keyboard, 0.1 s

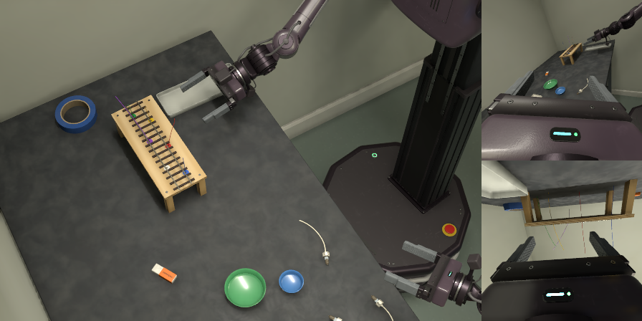R -159 1640 1197, -84 21 -51, 52 0 -86, 110. L 303 1539 692, -87 7 48, 47 41 78, 110. Base. Camera 2604, -2 85 53, 100 3 0

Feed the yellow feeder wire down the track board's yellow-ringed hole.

esc
